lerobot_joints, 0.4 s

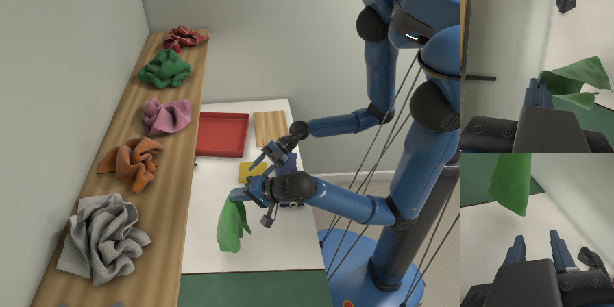R joints -12 -21 116 36 -36 -80, 472 -51 967, 75 53 -41, 66 -48 58, 41. L joints 3 -7 130 25 -69 -101, 543 152 1087, 79 -35 -51, -55 0 -84, 2. Torso joints 759. Base. Camera 489 798 1855, 6 -73 -68, -100 -1 -8
{"right_j1.pos": -12.5, "right_j2.pos": -21.1, "right_j3.pos": 116.0, "right_j4.pos": 36.4, "right_j5.pos": -36.1, "right_j6.pos": -80.3, "right_grip.pos": 44, "left_j1.pos": 3.0, "left_j2.pos": -6.5, "left_j3.pos": 130.5, "left_j4.pos": 24.6, "left_j5.pos": -69.2, "left_j6.pos": -101.1, "left_grip.pos": 2, "t1.pos": 758.7, "forward.pos": 0.0, "left.pos": 0.0, "turn_left.pos": 0.0}

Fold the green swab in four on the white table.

{"right_j1.pos": -12.2, "right_j2.pos": -20.5, "right_j3.pos": 115.4, "right_j4.pos": 36.7, "right_j5.pos": -36.5, "right_j6.pos": -80.5, "right_grip.pos": 44, "left_j1.pos": 2.9, "left_j2.pos": -5.9, "left_j3.pos": 129.6, "left_j4.pos": 24.4, "left_j5.pos": -69.1, "left_j6.pos": -101.0, "left_grip.pos": 5, "t1.pos": 758.8, "forward.pos": -92.7, "left.pos": 12.7, "turn_left.pos": 0.0}
